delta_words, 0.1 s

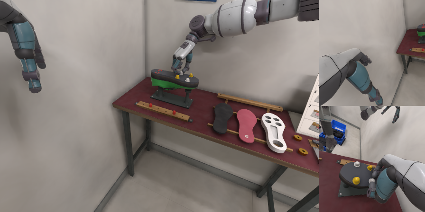R 130 338 797, 0 100 0, -79 0 -61, 7, tips 24 39 133, 26 78 135, 9 54 93. L -292 161 351, 0 100 0, 51 0 -86, 119, tips 21 13 152, 30 -130 154, 6 -130 154. Base. Camera 497, 2 58 82, 100 -4 0

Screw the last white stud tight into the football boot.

R left 3 near 1 ccw 30 tipright 1 open 1t500500500i500500500m500500500 L left 1 tipaway 0 B500500500
